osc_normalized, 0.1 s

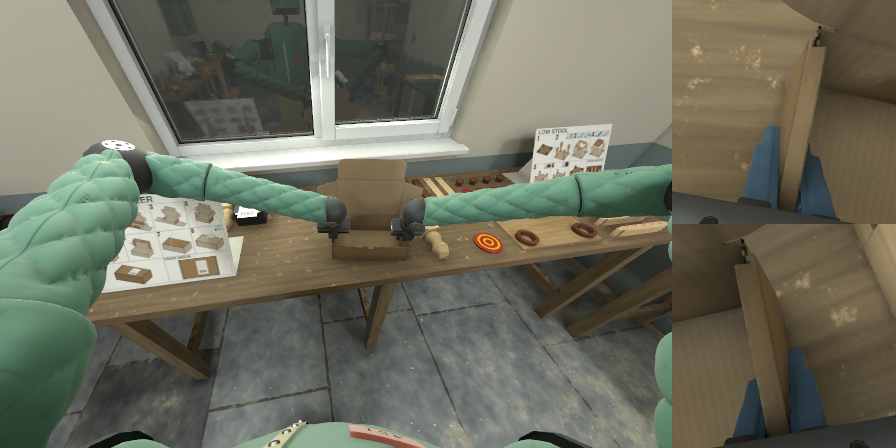R 748 -253 26, 40 -2 -92, -2 -100 1, 9. L 756 6 35, 43 -1 -90, -3 -100 0, 9. Base. Head 0 43. Camera 145 -3 666, 73 0 -69, 0 -100 0

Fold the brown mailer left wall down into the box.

[0.000, 0.000, 0.000, 0.000, 0.000, 0.000, 0.88, -0.002, 0.000, -0.030, 0.000, 0.000, 0.000, 0.89, 0.000, 0.000, 0.000, 0.000, 0.000]
